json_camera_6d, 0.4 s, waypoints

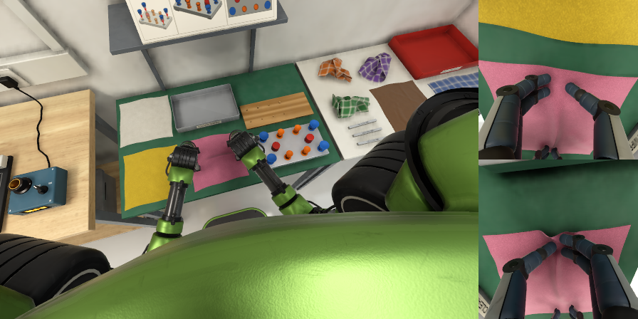R -4 -29 885, 0 37 93, 26 90 -35, 5, tips 0 -11 144, 12 10 145, -12 11 145. L -197 16 865, 0 37 93, -26 -90 35, 22, tips 0 19 144, 12 -19 146, -12 -19 146. Base. Head -15 69. Camera 1630, 0 -36 -93
{"right": {"position": [-0.004, -0.029, 0.885], "rotation": [0.966, -0.243, 0.091, 0.259, 0.899, -0.354], "gripper": 0.005, "thumb": [0.000, -0.011, 0.144], "index": [0.012, 0.010, 0.145], "middle": [-0.012, 0.011, 0.145]}, "left": {"position": [-0.197, 0.016, 0.865], "rotation": [-0.965, 0.244, -0.098, -0.262, -0.898, 0.353], "gripper": 0.022, "thumb": [0.000, 0.019, 0.144], "index": [0.012, -0.019, 0.146], "middle": [-0.012, -0.019, 0.146]}, "base": [0.000, 0.000, 0.000], "head": [-0.260, 1.199]}

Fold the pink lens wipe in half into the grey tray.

{"right": {"position": [-0.004, -0.030, 0.882], "rotation": [0.966, -0.242, 0.091, 0.259, 0.898, -0.355], "gripper": 0.009, "thumb": [0.000, -0.013, 0.145], "index": [0.012, 0.012, 0.146], "middle": [-0.012, 0.012, 0.146]}, "left": {"position": [-0.197, 0.013, 0.860], "rotation": [-0.965, 0.244, -0.097, -0.262, -0.898, 0.352], "gripper": 0.048, "thumb": [0.000, 0.037, 0.146], "index": [0.012, -0.036, 0.147], "middle": [-0.012, -0.036, 0.147]}, "base": [0.000, 0.000, 0.000], "head": [-0.260, 1.199]}
